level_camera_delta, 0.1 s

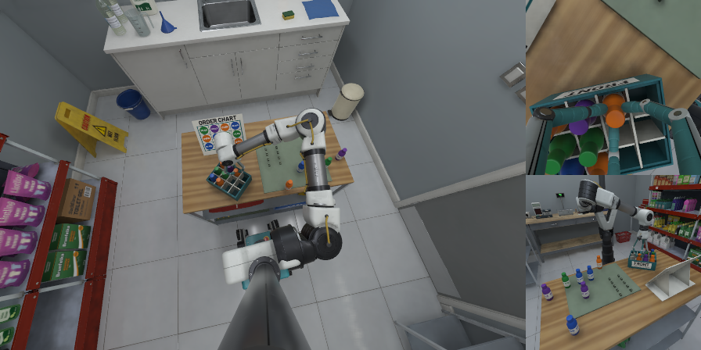R -160 946 402, 3 100 -2, 28 -3 -96, 22, tips 0 -16 199, 16 10 200, -15 10 200. Base. Camera 1854, 0 93 37, 100 0 0

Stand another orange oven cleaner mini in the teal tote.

R500502500500500500502t500498500i500500499m499500500 B500500500
